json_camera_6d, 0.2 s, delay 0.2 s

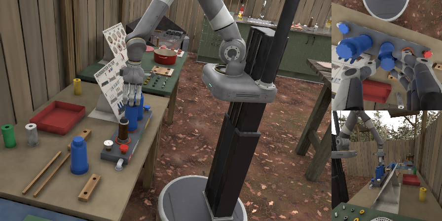R -168 -54 1308, -12 87 48, 5 49 -87, 37, tips 0 -29 175, 30 23 177, 0 31 178, -30 22 177. Base. Camera 813, 12 -87 -48
{"arm": {"position": [-0.168, -0.054, 1.308], "rotation": [0.991, 0.083, 0.104, 0.050, 0.491, -0.870], "gripper": 0.037, "thumb": [0.000, -0.029, 0.175], "index": [0.030, 0.023, 0.177], "middle": [0.000, 0.031, 0.178], "ring": [-0.030, 0.022, 0.177]}, "base": [0.000, 0.000, 0.000]}

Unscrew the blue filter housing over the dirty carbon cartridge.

{"arm": {"position": [-0.168, -0.055, 1.306], "rotation": [0.618, -0.310, 0.722, 0.776, 0.386, -0.499], "gripper": 0.022, "thumb": [0.000, -0.022, 0.173], "index": [0.030, 0.023, 0.176], "middle": [0.000, 0.022, 0.176], "ring": [-0.030, 0.023, 0.176]}, "base": [0.000, 0.000, 0.000]}
